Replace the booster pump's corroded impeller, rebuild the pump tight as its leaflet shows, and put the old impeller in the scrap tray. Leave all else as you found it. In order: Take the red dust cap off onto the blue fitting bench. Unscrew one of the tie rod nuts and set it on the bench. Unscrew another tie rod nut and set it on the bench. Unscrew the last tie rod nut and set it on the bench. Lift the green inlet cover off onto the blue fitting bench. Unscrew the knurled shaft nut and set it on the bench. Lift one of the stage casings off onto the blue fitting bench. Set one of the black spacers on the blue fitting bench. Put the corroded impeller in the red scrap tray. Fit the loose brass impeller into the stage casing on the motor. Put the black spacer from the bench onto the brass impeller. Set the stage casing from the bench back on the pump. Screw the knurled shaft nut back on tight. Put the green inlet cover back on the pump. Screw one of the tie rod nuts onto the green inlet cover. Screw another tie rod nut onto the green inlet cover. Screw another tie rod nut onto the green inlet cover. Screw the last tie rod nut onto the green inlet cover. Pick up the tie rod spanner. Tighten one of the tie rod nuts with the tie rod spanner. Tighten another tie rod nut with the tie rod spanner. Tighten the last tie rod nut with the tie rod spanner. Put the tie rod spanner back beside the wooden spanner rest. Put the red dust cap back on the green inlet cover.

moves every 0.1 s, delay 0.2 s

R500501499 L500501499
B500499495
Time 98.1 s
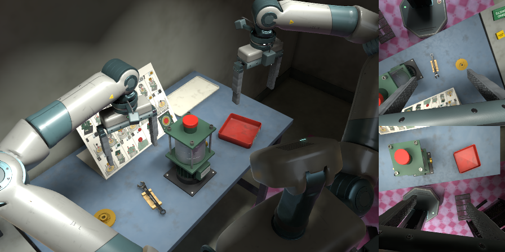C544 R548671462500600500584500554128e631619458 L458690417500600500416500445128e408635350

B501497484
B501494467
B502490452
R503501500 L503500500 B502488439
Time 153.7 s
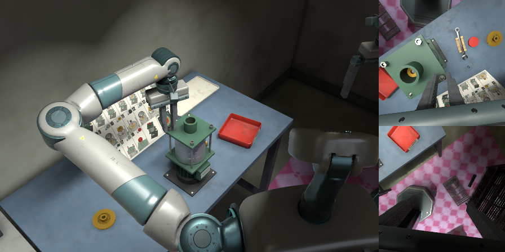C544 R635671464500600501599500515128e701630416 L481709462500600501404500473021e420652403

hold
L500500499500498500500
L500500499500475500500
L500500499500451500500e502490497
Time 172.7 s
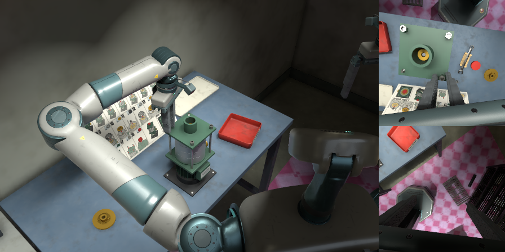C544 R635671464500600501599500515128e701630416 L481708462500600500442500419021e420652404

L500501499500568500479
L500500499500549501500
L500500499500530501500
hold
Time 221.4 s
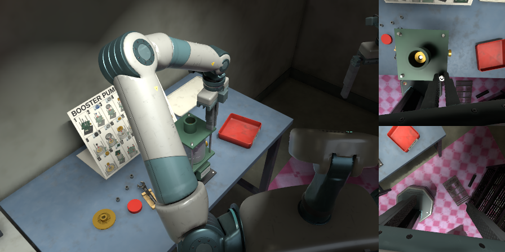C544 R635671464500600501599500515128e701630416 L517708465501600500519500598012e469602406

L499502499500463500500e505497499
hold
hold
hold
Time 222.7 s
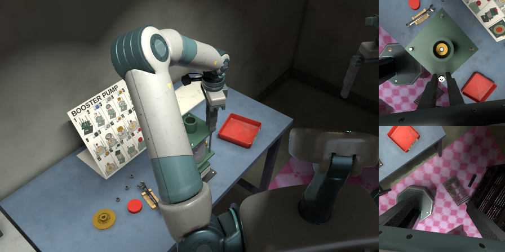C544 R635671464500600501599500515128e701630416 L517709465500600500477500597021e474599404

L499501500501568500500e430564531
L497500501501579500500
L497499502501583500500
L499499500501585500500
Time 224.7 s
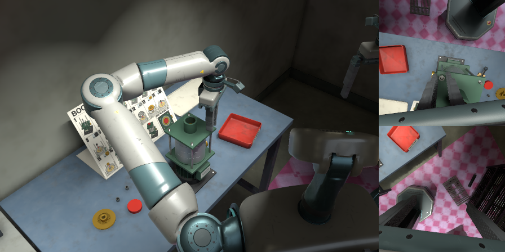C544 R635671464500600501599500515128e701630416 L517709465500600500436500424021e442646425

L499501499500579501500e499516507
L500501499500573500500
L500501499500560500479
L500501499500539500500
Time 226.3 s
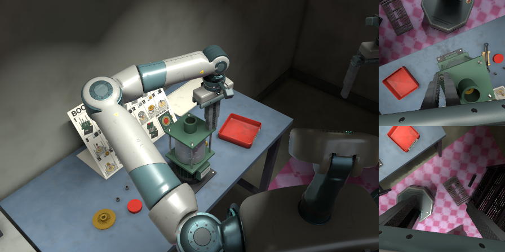C544 R635671464500600501599500515128e701630416 L517709465500600500443500418012e442645424

L499501499500414500500e506476491
L499501499500414500500
L499501499500414500500
L499501499500413500500e509474489
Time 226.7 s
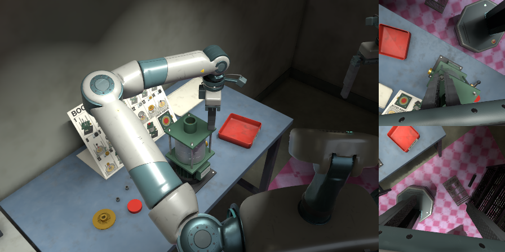C544 R635671464500600501599500515128e701630416 L517709464500600500517500401012e444638422

L499501499500413500500
L499501499500413500500
L499501499500414500500e513471488
L499501500500414500500
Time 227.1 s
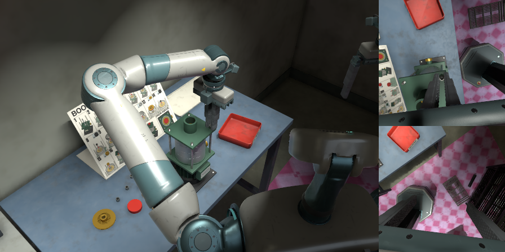C544 R635671464500600501599500515128e701630416 L517709464500600500593500462012e446631418

L499501500500414500500
L499501500500413500500
L499501499500413500500e522468486
L499501499500413500500
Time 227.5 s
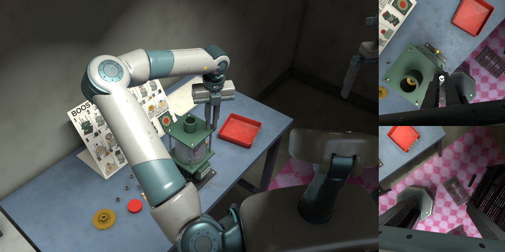C544 R635671464500600501599500515128e701630416 L517709464501600500592499538012e451622415

L499501499500415500500
L499501499500422500500
L499501499500433501500
L499501499500454501500
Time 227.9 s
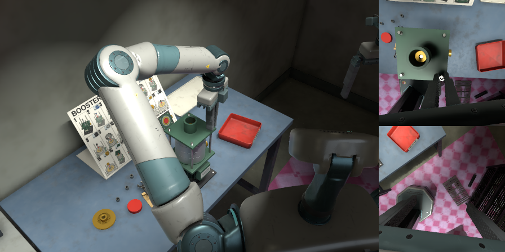C544 R635671464500600501599500515128e701630416 L517709465501600500528499596012e457612410

L499501499500473501500
hold
hold
hold
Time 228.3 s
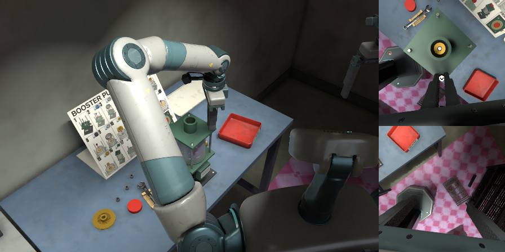C544 R635671464500600501599500515128e701630416 L517709465500600500479500598012e462608409

hold
L499501499500500500510
L499501499500500500509
hold
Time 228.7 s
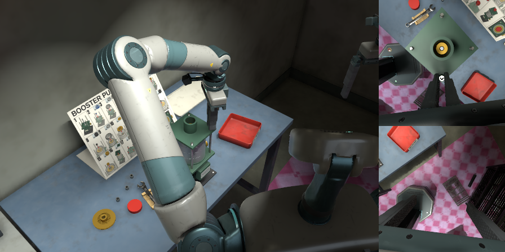C544 R635671464500600501599500515128e701630416 L517709465500600500477500597012e462608408

hold
L500500499500504500500
L500500499500525500500
L500501499500550500500e475527514
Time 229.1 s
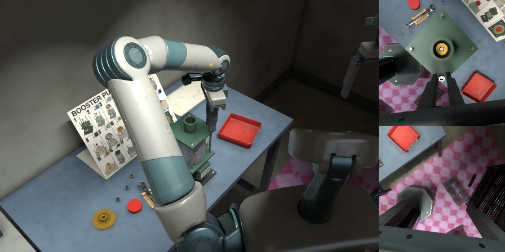C544 R635671464500600501599500515128e701630416 L517709465500600500477500597021e462608409

L499501499500570500500
L499501499500580500500
L499501499501584500500
L499500499501585500500
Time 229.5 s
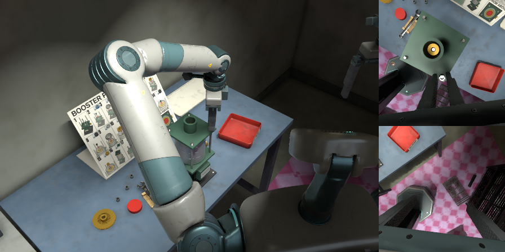C544 R635671464500600501599500515128e701630416 L517709464500600500535500594021e455616413

L499500499501586500500
L499501500501586501500e485530513
L499501500500586501500
L500501499500587501500
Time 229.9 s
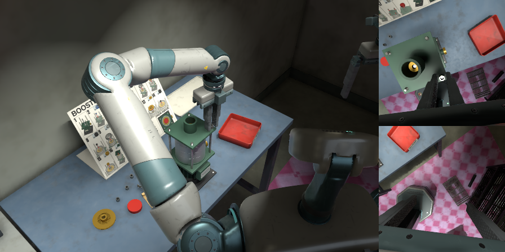C544 R635671464500600501599500515128e701630416 L517709464500600500595500532021e448627417

L500501499500587500500e490526511
L500501499500587500500
L500501499500586500500
L500501499500586500500e494524510
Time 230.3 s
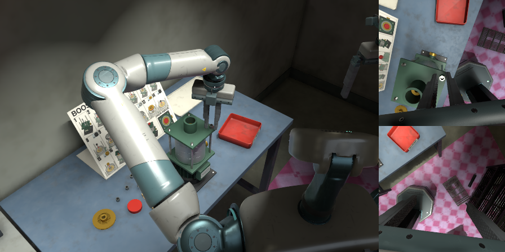C544 R635671464500600501599500515128e701630416 L517709465500600500584500445021e445635420

L500501499500586500500
L499501499500586501500e496519507
L499501499500582501500e498514506
L500500499500578501500
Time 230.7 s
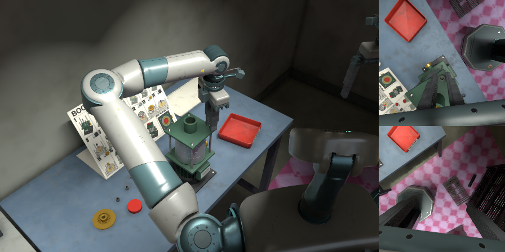C544 R635671464500600501599500515128e701630416 L517709465500600500521500402021e443642423

L500500499500577500500
L500500499500578500500e498517507
L499501499500580500500
L500501499500581501500
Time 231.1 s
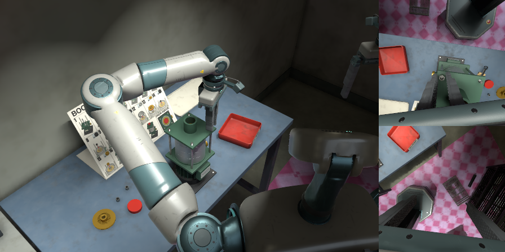C544 R635671464500600501599500515128e701630416 L517709465500600500442500418021e442647425

L500501499500578501500e500517507
L500501499500572501500
L500501499500558500479
L500501498500538500500
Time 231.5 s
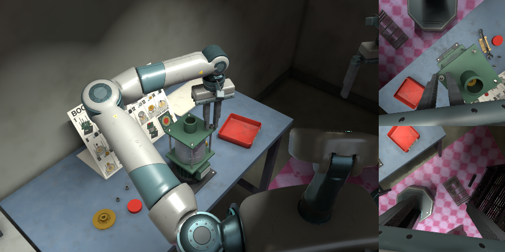C544 R635671464500600501599500515128e701630416 L517709465500600500400500496021e442652427

hold
L499501499
L499501499500492500500
L499501499500468500500e501490497
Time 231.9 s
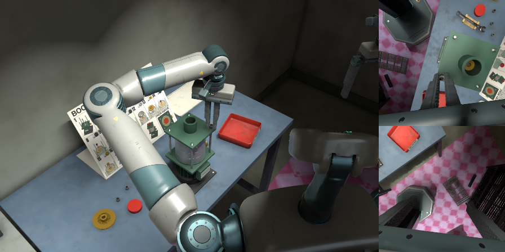C544 R635671464500600501599500515128e701630416 L517709465500600500404500529012e442654428

L499500499500444500500
L499500499500428500500
L499500499500421500500e502480493
L499500499500419500500
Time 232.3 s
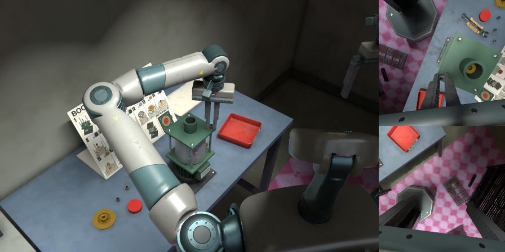C544 R635671464500600501599500515128e701630416 L517709465500600500400500496012e442651427

L499500499500418500500
L499500499500417500500e503477491
L499500499501415500500
L499501499501414500500
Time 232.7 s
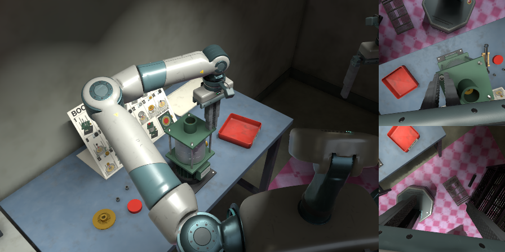C544 R635671464500600501599500515128e701630416 L517709465500600500436500423012e442646425

L500501499501413500500e505476490
L500501499501413500500
L500501499501414499500e507474489
L500501499501414499500
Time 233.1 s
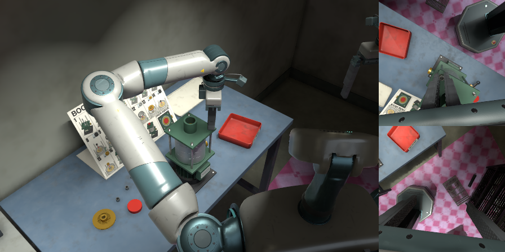C544 R635671464500600501599500515128e701630416 L517709464500600500530500405012e444638422

L499501499501414499500
L499501500500413500500e511473489
L499501500500413500500
L499501500500413500500
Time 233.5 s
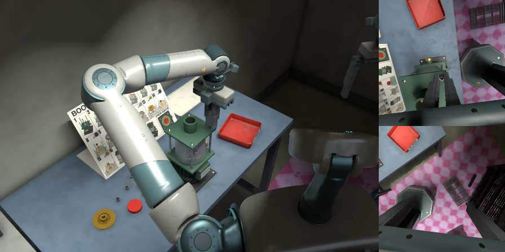C544 R635671464500600501599500515128e701630416 L517708464500600500589500454012e446631419

L499501500500414500500e516469487
L499501500500414500500
L499501500500414500500
L499501500500413500500
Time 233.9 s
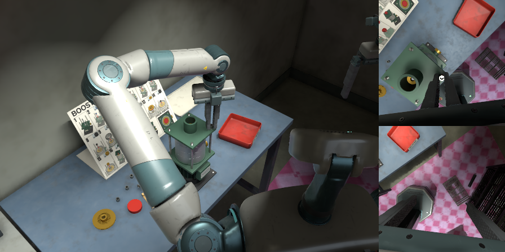C544 R635671464500600501599500515128e701630416 L517708464500600500591500540012e451622415

L499501499500415500500e526467485
L499501499500422500500
L499501499500435500500
L499501499500456500500
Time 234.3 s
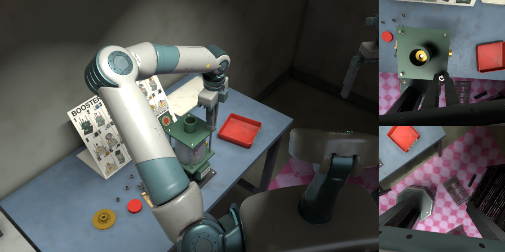C544 R635671464500600501599500515128e701630416 L517708464501600500526500597012e457613411

L499501499500475501500
hold
hold
hold
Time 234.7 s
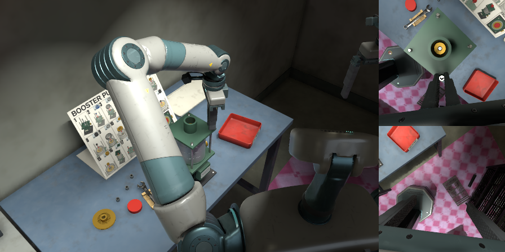C544 R635671464500600501599500515128e701630416 L517708465500600500479500598012e462608409

hold
L499501499500500500510
L499501499500500500509
hold
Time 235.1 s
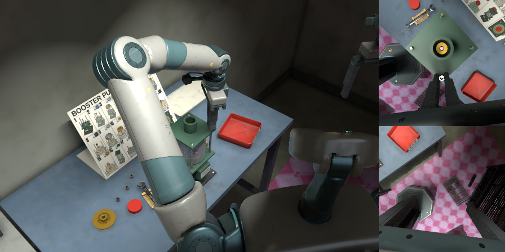C544 R635671464500600501599500515128e701630416 L517708465500600500477500597012e462608409

hold
L500500499500506500500
L500500499501528500500
L499500499501552500500
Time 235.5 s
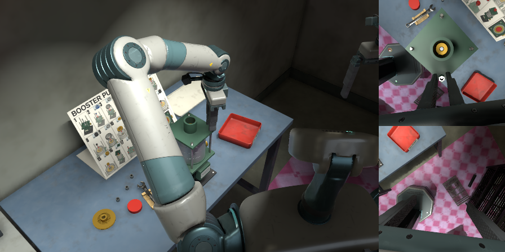C544 R635671464500600501599500515128e701630416 L517708465500600500477500597021e462608409

L499501499500571500500
L499501499500580501500
L499501499500584501500e477531515
L500501499500586500500
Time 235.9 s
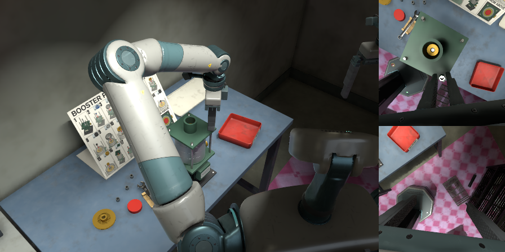C544 R635671464500600501599500515128e701630416 L517708465500600500537500593021e455615412

L500501499500586500500
L500501499500586500500e483530512
L499501499500586500500
L499500499500586500500
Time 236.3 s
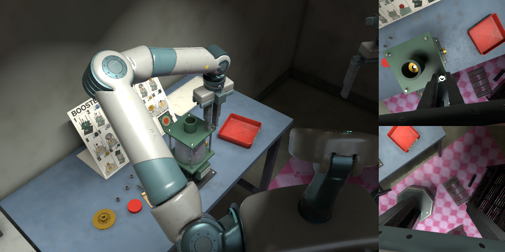C544 R635671464500600501599500515128e701630416 L517708464500600500592500540021e449625416

L499500499500587500500e489527511
L499500499501586500500
L499501499501587500500
L500501499500586500500e493524510
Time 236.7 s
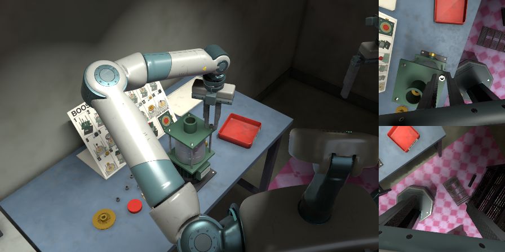C544 R635671464500600501599500515128e701630416 L517708465500600500588500453021e445633420

L500501499500586501500
L500501499500586501500
L500501499500585501500e496521509
L500501499500584501500
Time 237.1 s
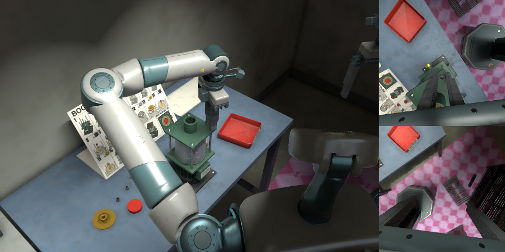C544 R635671464500600501599500515128e701630416 L517708465500600500519500402021e443641423

L499501499500583501500
L500501499500583500500e498520508
L500501499500583500500
L500501499500582501500
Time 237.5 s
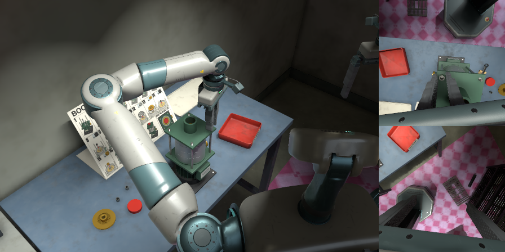C544 R635671464500600501599500515128e701630416 L517708465500600501429500430021e442647425

L500500499500576501500e500516507
L499501499500568501479
L500500499500550500500
L499501499500530500500
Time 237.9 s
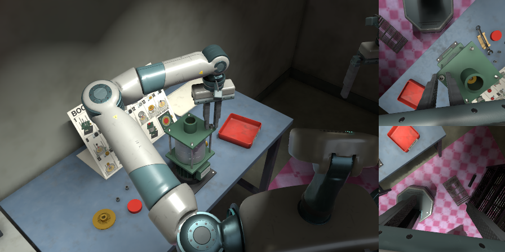C544 R635671464500600501599500515128e701630416 L517708465500600500400500503016e442652427

L499501499
L499501499500503500500
L499501499500482500500
L499501499500458500500e500489496
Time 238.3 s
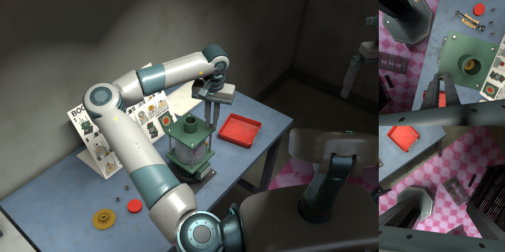C544 R635671464500600501599500515128e701630416 L517708465500600500404500529012e442654428

L499501499500437500500
L499501499500425500500
L499501499500419500500e501480492
L499501499500418499500
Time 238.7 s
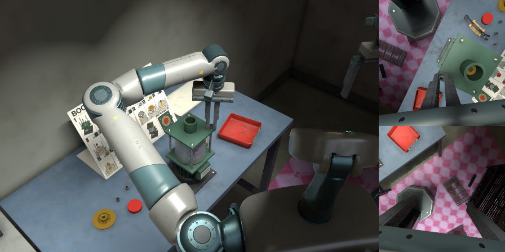C544 R635671464500600501599500515128e701630416 L517708465500600500402500479012e442651427

L499501499500416499500
L499501499500415499500e503478491
L499501499500414499500
L499501499500414500500
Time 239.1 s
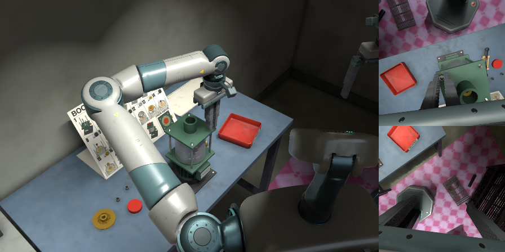C544 R635671464500600501599500515128e701630416 L517708465500600500452500412012e442645424

L500501499500414500500e505475490
L500501499500413500500
L500501499500413500500
L499501499500413500500e508473489
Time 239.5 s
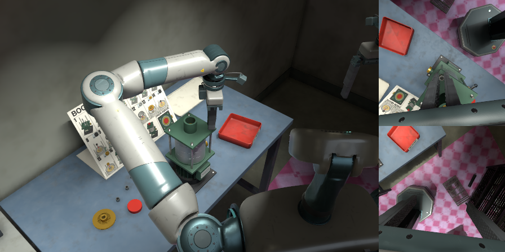C544 R635671464500600501599500515128e701630416 L517708464500600500528500404012e444638422

L499501499501414500500
L499501500501414500500
L499501500501414500500e513471488
L499501500500413500500
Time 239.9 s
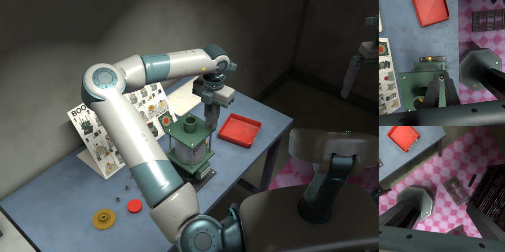C544 R635671464500600501599500515128e701630416 L517708464500600500592500462012e446630419

L499501500500413500500
L499501500500413500500e519469486
L499501500500414500500
L499501499500414500500
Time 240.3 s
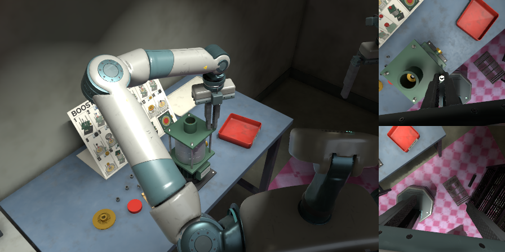C544 R635671464500600501599500515128e701630416 L517708464500600500587500549012e451622415

L499501499500418500500
L499501499500426500500
L499501499500443500500e522476489
L499501499500464501500
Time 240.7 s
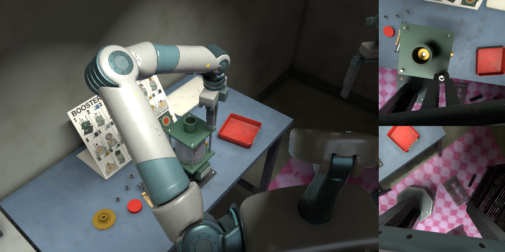C544 R635671464500600501599500515128e701630416 L517708465501600500509500600012e457613411

hold
hold
hold
hold
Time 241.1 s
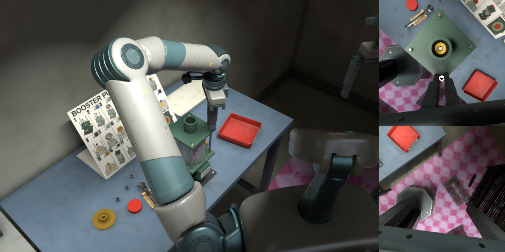C544 R635671464500600501599500515128e701630416 L517708465500600500479500598012e461609409

hold
L499501499500500500510
L499501499500500500509
hold
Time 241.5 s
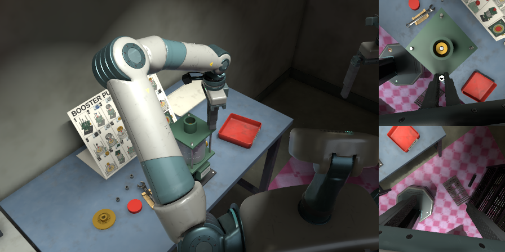C544 R635671464500600501599500515128e701630416 L517708465500600500478500597021e461609409

hold
L500500499501513500500
L500500499501537500500
L499501499500560500500
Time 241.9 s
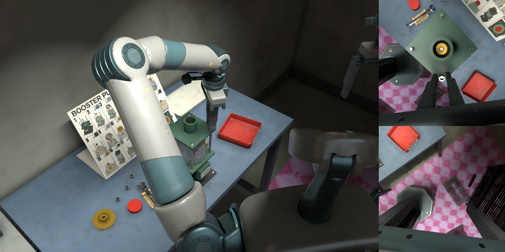C544 R635671464500600501599500515128e701630416 L517708465500600500483500598021e461609409

L499501499500576501500
L499501500500583501500
L499501499501585500500e478531514
L500500499500586500500
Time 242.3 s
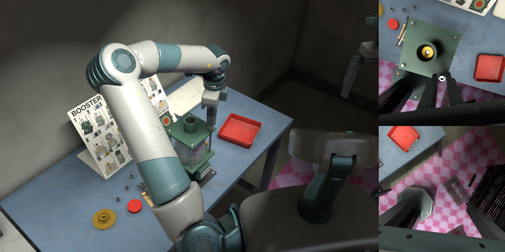C544 R635671464500600501599500515128e701630416 L517708465500600500555500584021e454617413

L499500499500586500500
L500501499500586500500
L499501499500586500500e486529512
L499501499500586500500
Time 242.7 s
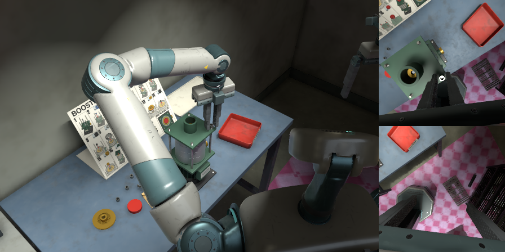C544 R635671464500600501599500515128e701630416 L517708465500600500600500510021e448626417

L499500499501586500500
L500501499500586500500e491525510
L500501499500587500500
L500501499500587501500
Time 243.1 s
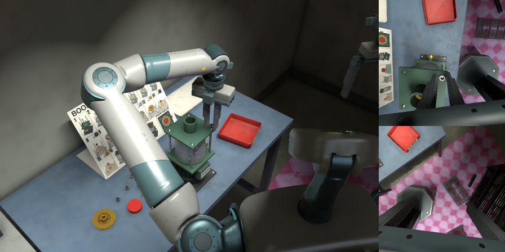C544 R635671464500600501599500515128e701630416 L517708464500600500570500429021e445634420

L500501499500587501500e495523510
L500501499500586500500
L499501499500584500500
L499501499500583500500e497521508
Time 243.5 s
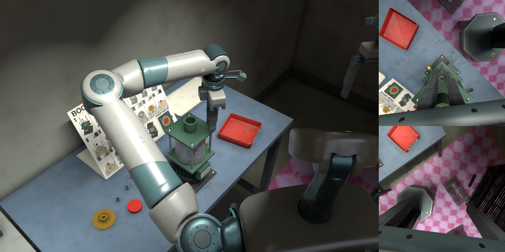C544 R635671464500600501599500515128e701630416 L517708465500600500498500400021e443642423

L499501499500583501500
L500501499500583501500
L500500499500582501500e499518508
L500500499500580500500
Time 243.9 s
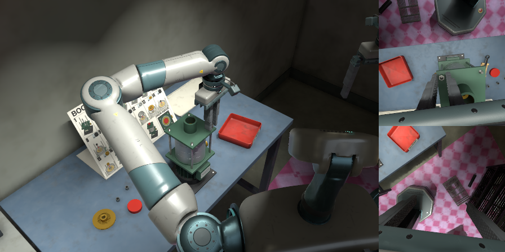C544 R635671464500600501599500515128e701630416 L517708465500600500416500445021e442648425

L500501499500573500500
L500501499500562500479
L500501499500542501500e500508503
hold
